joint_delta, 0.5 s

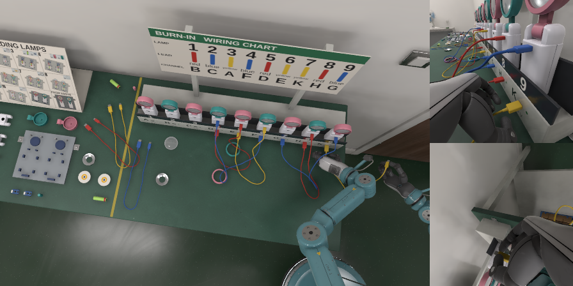R joints 31 4 -32 81 57 -26 149, 613 46 133, 68 60 43, 18 43 -88, 1, tips 18 34 106, 18 57 108, 7 44 67. L joints 57 20 -67 72 1 -91 150, 640 241 29, 62 -1 -79, -1 -100 0, 17, tips 17 -25 107, 17 -69 108, 6 -44 76. Torso joints 299. Base. Camera 290 642 1357, 24 3 -97, 14 -99 1

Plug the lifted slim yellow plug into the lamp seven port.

R474536540557480451546499t500502499i500497498m500500500 L453579552779560372535494t500496499i500504499m500500497 B500500500
